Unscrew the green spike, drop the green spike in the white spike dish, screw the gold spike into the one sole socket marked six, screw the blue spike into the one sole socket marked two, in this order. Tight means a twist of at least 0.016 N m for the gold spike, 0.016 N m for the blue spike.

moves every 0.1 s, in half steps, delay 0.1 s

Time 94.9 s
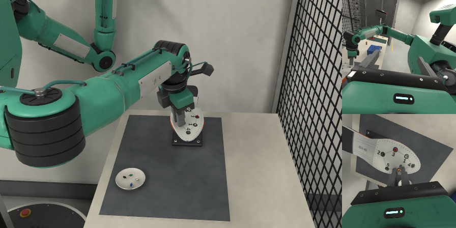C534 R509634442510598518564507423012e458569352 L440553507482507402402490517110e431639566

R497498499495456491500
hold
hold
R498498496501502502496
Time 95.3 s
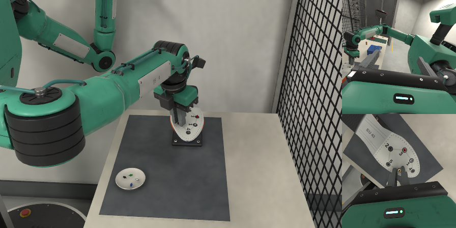C534 R509634442510598517578503437012e458569352 L440553507482507402402490517110e431639566

hold
R499500498500500500500
R497500499499500498497
hold
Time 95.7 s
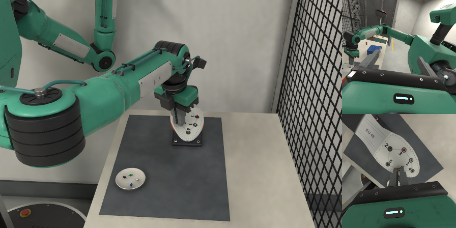C534 R509634442510598517577503437005e458569352 L440553507482507402402490517110e431639566

hold
R497498499503506501500
R497498499507542508500
R497498499510580515504e502500504
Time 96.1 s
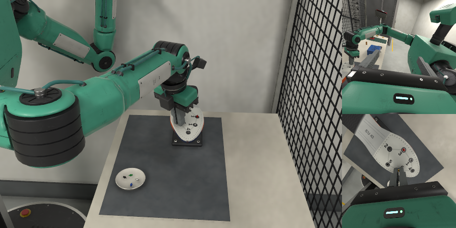C534 R509634442510598518569506428005e457569352 L440553507482507402402490517110e431639566

R497498499511600519500
R497498499511604519500
R497498499511602519500e502500504
R497498499512602518500
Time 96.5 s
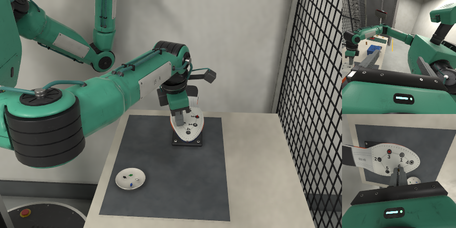C534 R509634442510598518501518402005e458569352 L440553507482507402402490517110e430639565

R497498499512604518500e501498502
R497498499511604519500
R497498499511604519500e501494506
R497498499511604519500 Le505502502
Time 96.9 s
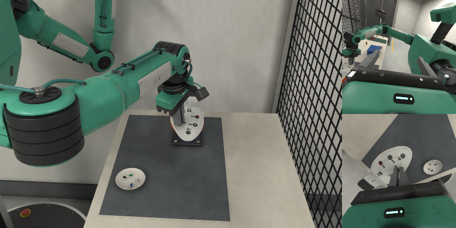C534 R509634442510598518431520431005e457568352 L440554507482507402402490517110e430639566

R497498499511602519500
R497498499512602518500
R497498499512606518500
R497498499512604518500e501502502
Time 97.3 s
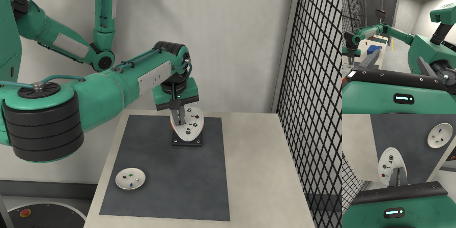C534 R509634442510598518401511500005e457567352 L440553507482507402402490517110e430639566

R497500499511602519500
R496500497511602519504e501498502
R496500497512604518500
R497500499512598518500e500492504
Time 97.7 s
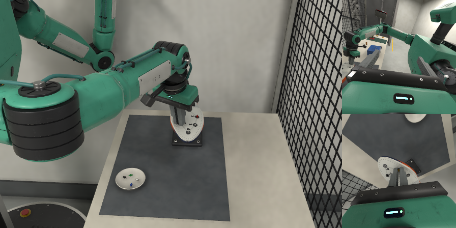C534 R509634442511598518427496568006e457566352 L440553507482507402402490517110e429639565

R497500499507562512500
R497498499503524505500
hold
hold
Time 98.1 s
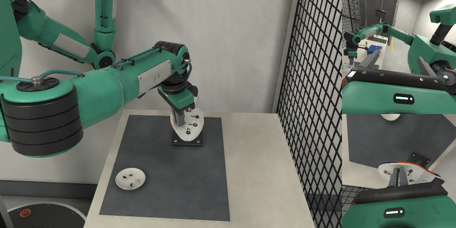C534 R509634442510598518449489585006e457565352 L440553507482507402402490517110e431639566

hold
R497498499500500500514
R497498499500500500505
hold
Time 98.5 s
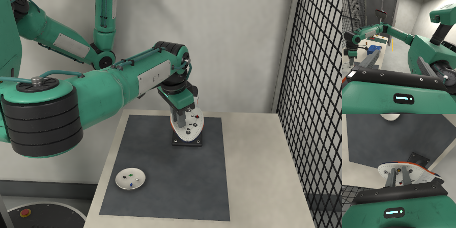C534 R509634442510598518449489585019e457565352 L440553507482507402402490517110e431639566

R499498498
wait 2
R497496499
R496488497
R493482492496498502500
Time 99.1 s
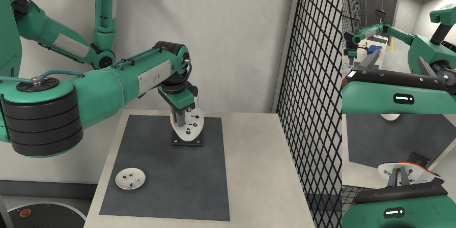C534 R509633442510598518449489585011e457565352 L440553507482507402402490517110e431639566

R487478489491494505500
R476484486484488509513
R466494480475482513500
R459504475472480515500
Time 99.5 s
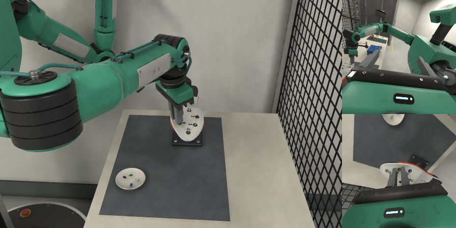C534 R506630439505599510444494583024e458561355 L440553507482507402402490517110e431639566

R457510476472480515500
R455518477471478518500
R457522476471478518500
R458524477470480516500
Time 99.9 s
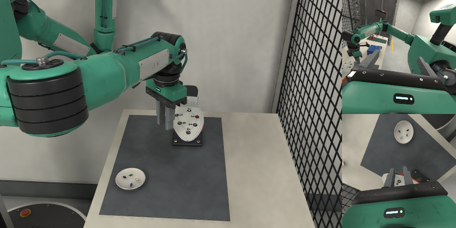C534 R497633435492599489432503573024e460560360 L440553507482507402402490517110e431639566

R458526477470480516500
R459526479471478518500e512500543
R462528480473480517500e512504543
R464528481472480515500
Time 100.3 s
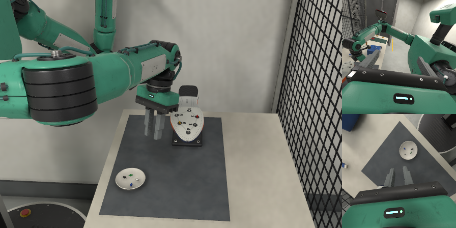C534 R489639430484593467421508560024e462560368 L440553507482507402402490517110e430639566

R464532481470478516500
R467530482472478515500
R467532482470480516500
R470534482470480516500
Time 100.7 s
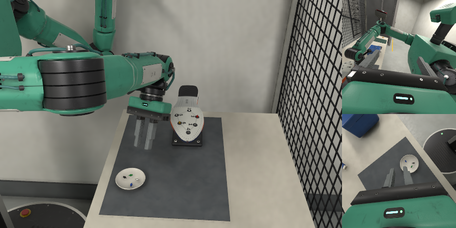C534 R482646427480582446411509546024e464564377 L440553507482507402402490517110e430639566

R473536485471478518500e507514562
R475540484473478517500e505506572
R478540485472480515500
R481544485474482514500
